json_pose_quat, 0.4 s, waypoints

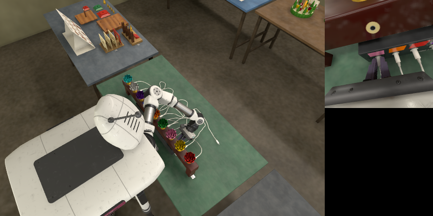R 534 60 842, -71 2 -70, 3 100 0, 11. Base. Camera 65 -448 2248, 32 47 -82, 81 -58 -2
{"arm": {"position": [0.534, 0.060, 0.842], "rotation": [0.384, -0.015, -0.923, -0.004], "gripper": 0.011}, "base": [0.000, 0.000, 0.000]}

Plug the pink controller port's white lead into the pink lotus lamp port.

{"arm": {"position": [0.535, 0.060, 0.843], "gripper": 0.029}}
